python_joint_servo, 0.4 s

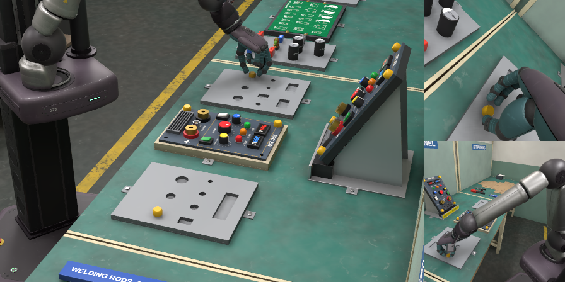R joints -60 28 5 98 -38 24 51, 323 497 35, 0 0 -100, 71 70 0, 23, tips 15 28 124, 24 66 125, 6 66 125, -10 41 66, -22 39 59. Torso joints 519. Base. Camera 1744 -600 870, -71 48 -51, 56 83 0
arm.servo_j([-1.053, 0.481, 0.096, 1.706, -0.667, 0.411, 0.889])
arm.gripper.move(0.023)
arm.move_thumb(0.015, 0.028, 0.124)
arm.move_index(0.024, 0.066, 0.125)
arm.move_middle(0.006, 0.066, 0.125)
arm.move_ring(-0.010, 0.041, 0.066)
arm.move_little(-0.022, 0.039, 0.059)
torso.move(0.519)
base.move(0.000, 0.000, 0.000)

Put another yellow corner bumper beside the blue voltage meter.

arm.servo_j([-1.069, 0.495, 0.075, 1.716, -0.685, 0.387, 0.914])
arm.gripper.move(0.010)
arm.move_thumb(0.015, 0.032, 0.124)
arm.move_index(0.024, 0.058, 0.126)
arm.move_middle(0.006, 0.059, 0.126)
arm.move_little(-0.021, 0.039, 0.060)
